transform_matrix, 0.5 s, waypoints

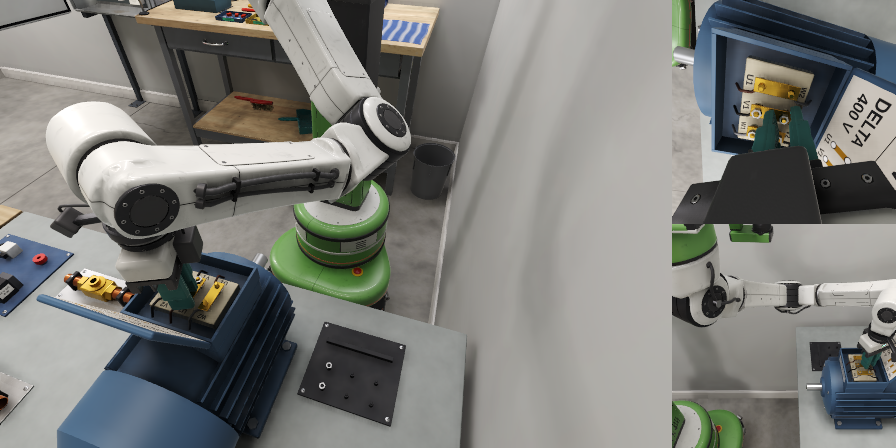R 765 108 259, 0 0 -100, 86 51 0, 16. Base. Camera 928 402 664, -64 -27 -71, -39 92 0
matrix: -0.506 0.862 -0.001 0.765 0.862 0.506 -0.001 0.108 0.000 -0.001 -1.000 0.259; gripper: 0.016
base: 0.000 0.000 0.000

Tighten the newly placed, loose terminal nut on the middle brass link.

matrix: -0.506 0.863 -0.001 0.764 0.863 0.506 0.000 0.107 0.000 -0.001 -1.000 0.259; gripper: 0.000
